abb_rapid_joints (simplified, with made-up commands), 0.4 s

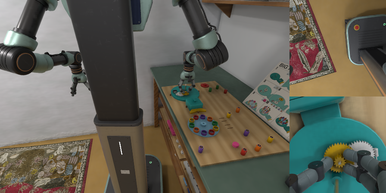R joints -25 27 102 26 -76 -86, 275 -367 60, 0 0 -100, -2 100 0, 14, tips 0 -16 145, 12 16 146, -12 15 146. L joints -48 16 127 11 -77 90, 159 281 110, 0 0 -100, -17 -99 0, 126, tips 0 75 145, 12 -74 147, -12 -74 147. Torso joints 919. Base. Camera -646 -165 608, 84 7 -54, 6 -100 -4
T_ROB_R: MoveAbsJ [-25.1,27.4,102.1,25.6,-75.8,-85.7], v10, fine, tool0;
T_ROB_R: g_MoveTo 13.8;
T_ROB_R: Set_thumb [0.0,-15.5,144.8];
T_ROB_R: Set_index [11.5,15.9,145.8];
T_ROB_R: Set_middle [-11.5,14.8,145.8];
T_ROB_L: MoveAbsJ [-48.3,16.4,126.8,11.0,-77.4,90.3], v10, fine, tool0;
T_ROB_L: g_MoveTo 126.1;
T_ROB_L: Set_thumb [0.0,75.1,145.4];
T_ROB_L: Set_index [11.5,-74.1,146.5];
T_ROB_L: Set_middle [-11.5,-74.1,146.5];
Set_torso [919.1];
Set_base [0.0,0.0,0.0];

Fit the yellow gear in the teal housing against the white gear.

T_ROB_R: MoveAbsJ [-26.4,30.0,106.2,27.5,-77.9,-83.2], v50, fine, tool0;
T_ROB_R: g_MoveTo 15.6;
T_ROB_R: Set_thumb [0.0,-17.3,144.7];
T_ROB_R: Set_index [11.5,17.2,145.9];
T_ROB_R: Set_middle [-11.5,15.8,145.8];
